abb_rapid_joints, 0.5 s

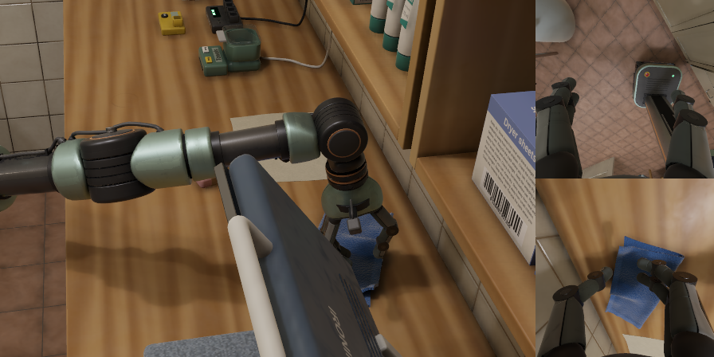R joints -17 114 34 -65 86 5, 343 -833 81, 12 -20 -97, -56 80 -23, 34, tips 0 -26 146, 12 25 147, -12 25 147. L joints 14 125 138 -55 76 -51, 313 325 19, 0 0 -100, 0 -100 0, 126, tips 0 75 145, 12 -74 147, -12 -74 147. Torso joints 480. Camera -523 -1192 917, 68 42 -60, 55 -84 3
T_ROB_R: MoveAbsJ [-16.6,113.9,34.0,-64.6,86.0,4.9], vmax, fine, tool0;
T_ROB_R: g_MoveTo 33.7;
T_ROB_R: Set_thumb [0.0,-26.0,145.8];
T_ROB_R: Set_index [11.5,25.0,146.6];
T_ROB_R: Set_middle [-11.5,24.6,146.8];
T_ROB_L: MoveAbsJ [13.8,125.0,137.6,-55.2,75.6,-51.4], vmax, fine, tool0;
T_ROB_L: g_MoveTo 126.1;
T_ROB_L: Set_thumb [0.0,75.2,145.4];
T_ROB_L: Set_index [11.5,-74.1,146.5];
T_ROB_L: Set_middle [-11.5,-74.1,146.5];
Set_torso [480.3];

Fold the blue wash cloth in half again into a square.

T_ROB_R: MoveAbsJ [-18.1,114.5,33.1,-62.3,88.2,42.0], vmax, fine, tool0;
T_ROB_R: g_MoveTo 33.6;
T_ROB_R: Set_thumb [0.0,-25.8,145.8];
T_ROB_R: Set_index [11.5,24.2,146.6];
T_ROB_R: Set_middle [-11.5,25.5,146.6];
T_ROB_L: MoveAbsJ [13.8,125.0,137.5,-55.2,75.6,-51.4], vmax, fine, tool0;
